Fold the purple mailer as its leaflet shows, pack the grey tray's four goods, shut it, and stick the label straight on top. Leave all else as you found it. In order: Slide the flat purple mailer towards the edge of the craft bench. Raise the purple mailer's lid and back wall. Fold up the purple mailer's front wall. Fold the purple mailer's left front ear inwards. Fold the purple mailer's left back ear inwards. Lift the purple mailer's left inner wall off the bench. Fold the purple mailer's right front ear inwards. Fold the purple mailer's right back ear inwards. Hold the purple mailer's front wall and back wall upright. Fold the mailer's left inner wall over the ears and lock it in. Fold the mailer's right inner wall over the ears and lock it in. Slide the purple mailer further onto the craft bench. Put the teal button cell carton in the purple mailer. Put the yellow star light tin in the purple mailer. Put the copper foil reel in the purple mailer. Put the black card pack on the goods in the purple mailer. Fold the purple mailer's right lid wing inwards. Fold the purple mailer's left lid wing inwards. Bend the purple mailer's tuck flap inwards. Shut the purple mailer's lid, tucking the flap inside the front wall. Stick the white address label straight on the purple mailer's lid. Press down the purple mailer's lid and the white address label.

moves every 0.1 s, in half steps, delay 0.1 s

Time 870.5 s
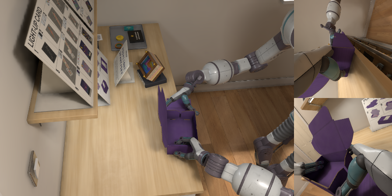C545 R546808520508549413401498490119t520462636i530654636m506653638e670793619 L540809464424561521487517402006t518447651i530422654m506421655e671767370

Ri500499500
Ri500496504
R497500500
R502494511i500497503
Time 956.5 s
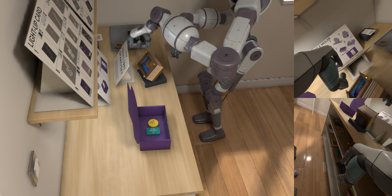C545 R560835695500600500448500415043t522526653i530590655m505590655e677789753 L490758608500600500600500497014t524466633i526419636m508446593e587711511

L478502615498490499500t501500500i500500499m501500500e390524573
L478502615497490500500t500499500e391524581
L478500615499490502500i500499500m500500501e396520588
L478500615499490502500e403518593
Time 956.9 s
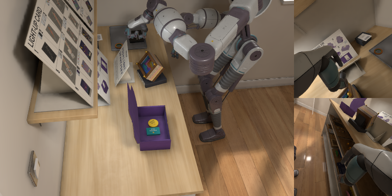C545 R560835695500600500448500415043t522526653i530590655m505590655e677789752 L486758631500600500600500505012t524465633i526419635m509446592e565716525

L478500615500490500500t500499500e408514599
L477504612500490500500e415514604
L476512611500490500500e422516604
L473520609499490502500e429520607
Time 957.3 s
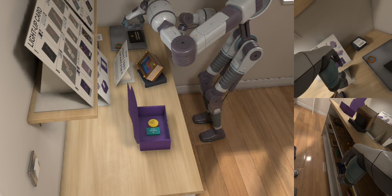C545 R560836695500600500448500415043t522526653i530590655m505590655e677789752 L481758655501600500599499512011t524464633i526419635m508446593e546719545

L466536601499490502500e443524605
L462554593499492502500e456528597
L458572578499492502500e470534585
L457584565500494503500e481540573
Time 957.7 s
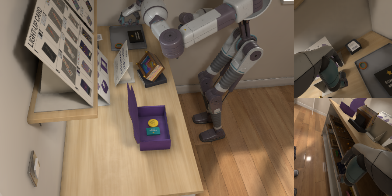C545 R560835695500600500448500415043t522526653i530590655m505590655e677789752 L474766675501600500598499519011t524464633i526419635m508446593e533724567

L456590554500494503500e488542563
L456596547502494501500e495544558
L458598541e500544554
L462596535500496503500e503542550
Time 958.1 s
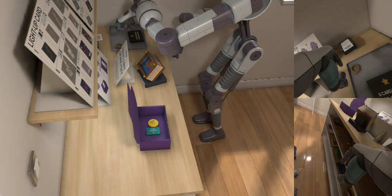C545 R560835695500600500448500415043t522526653i530590655m505590655e677789753 L465785687501600500597499524011t524464633i526419635m508446593e530732582

L475592524e507540535
L487586511e513540519
L494570501e512532507
L498554496e512524501
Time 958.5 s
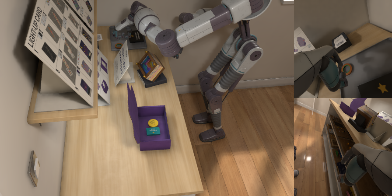C545 R560835695500600500448500415043t522526653i530590655m505590655e677789753 L461803691501600499597499525011t524464633i526419635m508446593e531740591

L501532496
hold
hold
L500502500
L500504500
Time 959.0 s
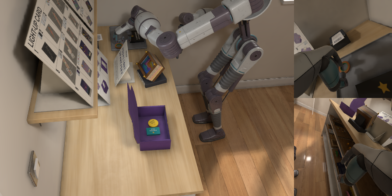C545 R560835695500600500448500415043t522526653i530590655m505590655e677789753 L461808691500600500597500525011t524464633i526419635m508446593e532743591

L498514503
L497524508
L499530509
L499526504
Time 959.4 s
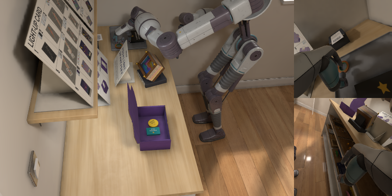C545 R560835695500600500448500415043t522526653i530590655m505590655e677789753 L460811692500600500597500525011t524464633i526419635m508446593e533745592

hold
L500504500
L500500500
hold
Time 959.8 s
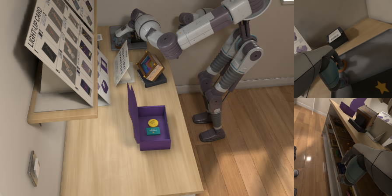C545 R560835695500600500448500415043t522526653i530590655m505590655e677789753 L460814692500600500597500525011t524464633i526419635m508446593e534746593

Lt500499500i500501500
Lt500496500i500504500
hold
Li501504500
Lt500498500i501504500
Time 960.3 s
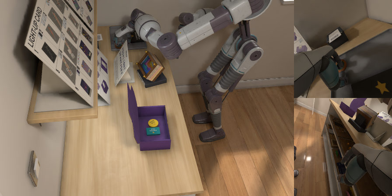C545 R560835695500600500448500415043t522526653i530590655m505590655e677789753 L460815692500600500597500525006t524461633i526423635m508446593e534747593

Lt500498500i501504500
Lt500497500i500504500
Lt500497500i500504500
Lt500496500i500504500
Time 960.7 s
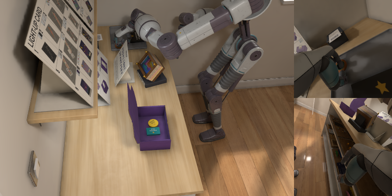C545 R560835695500600500448500415043t522526653i530590655m505590655e677789753 L460815692500600500597500525002t524459633i527427635m508446593e534747593

Lt500496500i501505500
Lt500496500i501505500
Lt500501500i499500500
Lt500499499i500501499m500500499
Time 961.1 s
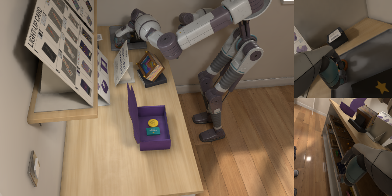C545 R560835695500600500448500415043t522526653i530590655m505590655e677789753 L460814692500600500597500525000t524456634i528432636m508446593e534746593

L500502500t500497498i500502498m500501496
L500502500t501496498i501504498
L500502500m500500496
L500504500m500500496
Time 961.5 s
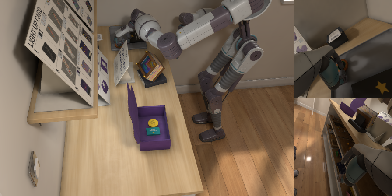C545 R560835695500600500448500415043t522526653i530590655m505590655e677789753 L460815692500600500597500525000t524456633i528431635m508447589e534747593

Li500503499m500500496
L500502500m500500496
hold
L500502500t500496499m500500497
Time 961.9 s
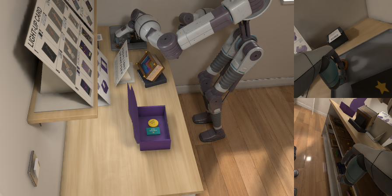C545 R560835695500600500448500415043t522526653i530590655m505590655e677789753 L460815692500600500597500525000t524455633i527431635m509446585e534747593

hold
Lm500499497
hold
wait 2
L500492500
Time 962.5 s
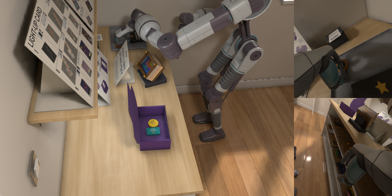C545 R560835695500600500448500415043t522526653i530590655m505590655e677789753 L460815692500600500597500525000t524455633i527431635m509445581e534747593

L500482500
L500466500
L500450500
L504424495e486464485
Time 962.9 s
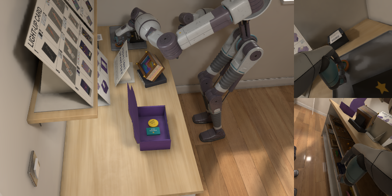C545 R560835695500600500448500415043t522526653i530590655m505590655e677789753 L460811692500600500597500525000t524455633i527431636m509445581e533746593

L511402488e484454474
L523392475500502500500e489452457
L537396463501504498500e497458446
L542398456500506497500e502456440
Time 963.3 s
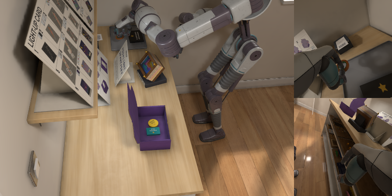C545 R560835695500600500448500415043t522526653i530590655m505590655e677789753 L463793690499600500597501524000t524455633i527431636m509445581e531738587

L543398452500506497500e504456441
L544404446498506499500e507456436
L543412437500506497500e515458429
L541422423500508497500e525460419
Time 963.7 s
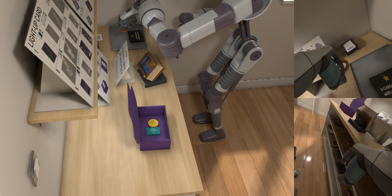C545 R560836695500600500448500415043t522526653i530590655m505590655e677789753 L471773680499600500598501520000t524455633i527431636m509445581e532729574

L539436409500508497500e537466408
L537456396500510497500e551474399
L530470388500510497500e563478393
L526486383500510497500e575482391
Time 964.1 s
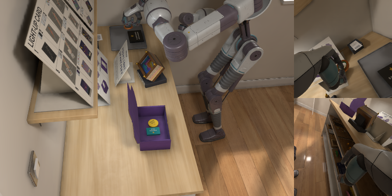C545 R560835695500600500448500415043t522526653i530590655m505590655e677789753 L479759663499600500599501514000t524455633i527431636m509445581e539722556

L523496383500510500500e585484394
L523500383500510500500e593484397
L523500383501510498500e598482403
L524500382500510497500e603480409
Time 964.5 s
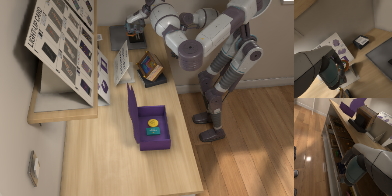C545 R560835695500600500448500415043t522526653i530590655m505590655e677789753 L484758639499600500600501507000t524455633i527431636m509445581e556719534

L524498382501510498500e608476416
L522500382500510500500e611474423
L523502383500510500500e612474431
L523500383501510498500e614470439
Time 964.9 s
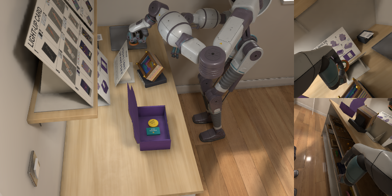C545 R560836695500600500448500415043t522526653i530590655m505590655e677789753 L489758615500600500600500500000t524455633i527431636m509445581e578714516

L525502384501510498500e613468446
L525504384500510500500e613468454
L526506386500508500500e611468460
L528506384502508501500
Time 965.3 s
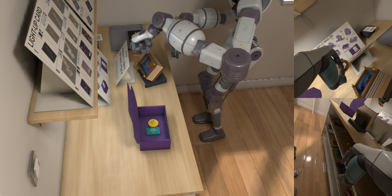C545 R560835695500600500448500415043t522526653i530590655m505590655e677789753 L494758591500600499600500492000t524455633i527431636m509445581e601708505

L529508385503508500500
L529508385501508498500t501497499i501504498
L531510386500508500500
L531514386500508500500
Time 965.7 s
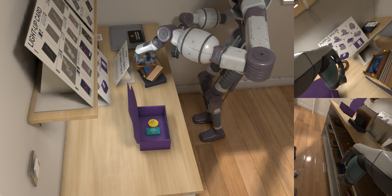C545 R560835695500600500448500415043t522526653i530590655m505590655e677789753 L500760567500600500599500486000t524455633i527431636m509445581e622702500

L532512385500506500500
L532512385500506500500
L532512385500506500500
L531516386500508500500
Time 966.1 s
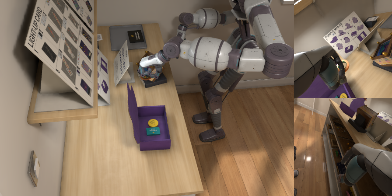C545 R560835695500600500448500415043t522526653i530590655m505590655e677789753 L506762544500600500598500481000t524455634i528431636m509445581e639696498

L528520387500508500500
L523526388500508500500
L518532387500506500500
L510538388500508500500
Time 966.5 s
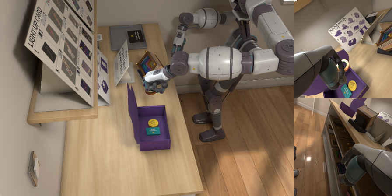C545 R560835695500600500448500415043t522526653i530590655m505590655e677789753 L512766521500600500597500475000t524455634i528431636m509445581e648692499

L506546390498508499500
L501550394498508499500
L498554397498508499500
L496560413499508502500
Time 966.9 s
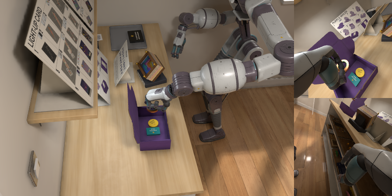C545 R560835695500600500448500415043t522526653i530590655m505590655e677789753 L513775498500600500595500469000t524455634i528432636m509445581e646694499

L498568434e468520499
L500572466497502500500
L498570486
L502574501
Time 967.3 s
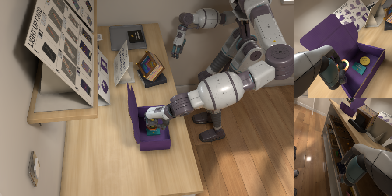C545 R560835695500600500448500415043t522526653i530590655m505590655e677789753 L512789484500600501594501466000t524455634i528432636m509445581e639699498

L500572500
L500572500
L500570500
L502562501
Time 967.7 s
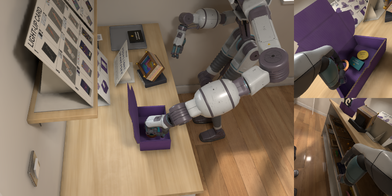C545 R560835695500600500448500415043t522526653i530590655m505590655e677789753 L512804484500600500594500466000t524455634i528432636m509445581e635704499

L502548501
L500528500
hold
hold
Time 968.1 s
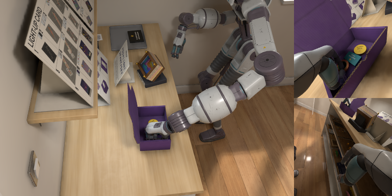C545 R560835695500600500448500415043t522526653i530590655m505590655e677789753 L513814484500600500594500466000t524455634i528432636m509445581e632708500

hold
hold
Lt501498499i500503498
Lt500499500i500501500
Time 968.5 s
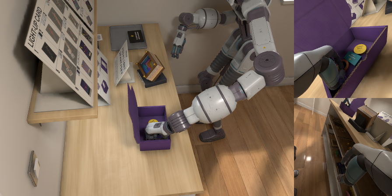C545 R560835695500600500448500415043t522526653i530590655m505590655e677789753 L512814484500600500594500466000t524455634i528432636m509445581e632708500

Lt500501500i500499500
hold
Lt500502500i500498500
hold
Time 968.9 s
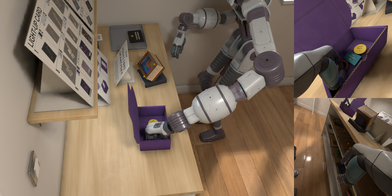C545 R560835695500600500448500415043t522526653i530590655m505590655e677789753 L512814484500600500594500466000t524456634i527430636m509445581e632708500

Lt500504500i500497500
Lt500507500i499493499m500500504
Lt500510501i499491500m500500507
Lt500509500i499493500m500501509
Lt500506499m500500507
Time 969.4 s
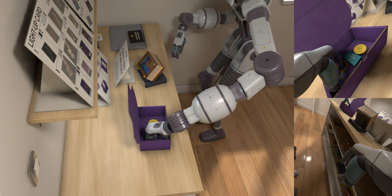C545 R560835695500600500448500415043t522526653i530590655m505590655e677789753 L512814484500600500594500466010t524464634i527422635m509446586e632708500

Lm500500505
Lt500501499
Lt500499499
L500496500t500498499m500500501
L500476500
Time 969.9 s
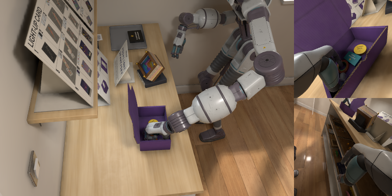C545 R560835695500600500448500415043t522526653i530590655m505590655e677789753 L512814484500600500594500466014t524468633i526421635m509446592e632708500

L500450500t500498501
L500426500t500497501
L502414501t500497501
L500408500
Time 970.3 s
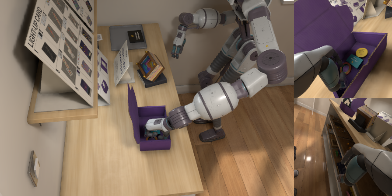C545 R560835695500600500448500415043t522526653i530590655m505590655e677789753 L513805484500600500594500466012t524465633i526421635m509446593e635705499

L500412503501502498500
L503418517503512500500
L509430531501522498500
L513446547500532500500
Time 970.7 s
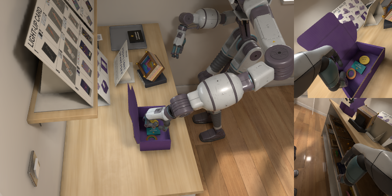C545 R560835695500600500448500415043t522526653i530590655m505590655e677789753 L513787485500600500593500463010t524463633i526420635m509446593e640699498

L516462553501536498500
L516472556503538500500
L516474556503538500500
L516476553501536498500
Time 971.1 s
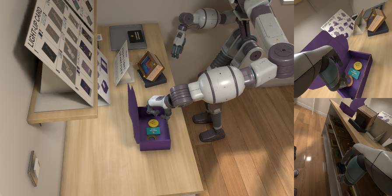C545 R560835695500600500448500415043t522526653i530590655m505590655e677789753 L516778495500600499581500442010t524463633i526420635m509446593e642696498

L515478548501534498500
L508486536501526498500
L505492524501516498500
L502496511
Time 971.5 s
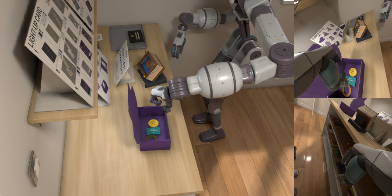C545 R560835695500600500448500415043t522526653i530590655m505590655e677789753 L519773505499600499566500425010t524463633i526420635m509446593e642696498

hold
hold
hold
Lt500501502i499497502m500500501
Lt500516513i498479507m499494514
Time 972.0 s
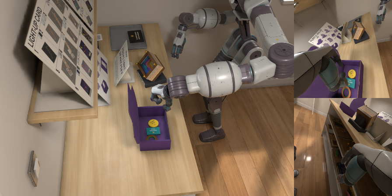C545 R560835695500600500448500415043t522526653i530590655m505590655e677789753 L519773506500600500564500423010t524463633i526420635m509446593e642696498

Lt499545517i499452507m497466540
Lt495570502i503431496m497427543
Lt496561488i506444489m498407524
Lt496538482i505466487m500426501
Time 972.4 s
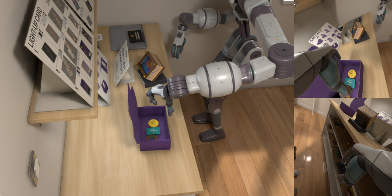C545 R560835695500600500448500415043t522526653i530590655m505590655e677789753 L519773506500600500564500423118t521518649i526362641m505398639e641696498

Lt501515487m501462492
Lt501506493m500486494
Lm500495497
hold
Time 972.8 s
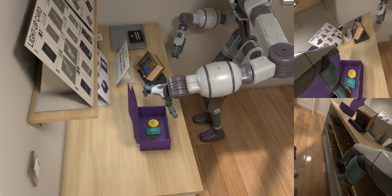C545 R560835695500600500448500415043t522526653i530590655m505590655e677789753 L519773506500600500564500423119t521544631i530341631m506341632e641696498

L501498516500502500500t500497502i500504504m500504504
L501492540500504500500t500493506i500508507m500508508
L501486570500506500500t500490509i500506505m500510509
L502478596500508500500t500494506i500505505m500505505
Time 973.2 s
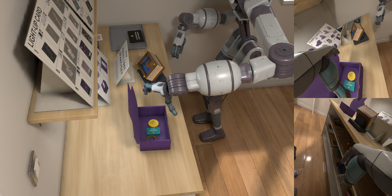C545 R560835695500600500448500415043t522526653i530590655m505590655e677789753 L519772511500600500563500422119t521540634i530346636m506345637e642696498

L501476610502508501500t500497504i500504504m500504503e498492499
L496476614502508501500t501499502i501500500m500501500e493496500
L486476611502508501500t500497502i500503501m500503501e476504500
L474480610501510498500t500500499i500502502m500501501e458512499
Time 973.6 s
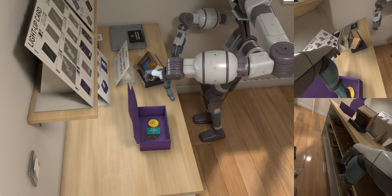C545 R560835695500600500448500415043t522526653i530590655m505590655e677789753 L519767533500600499558500419119t522535640i530349639m506350641e642695498

L462482606501510498500t500499500i500501501m500499500
L452482603503508500500t500496502i500504502m500501500
L447482603502508501500t500499501i500501500m500499500
L447482600502508501500t500499500i500503502m500502501
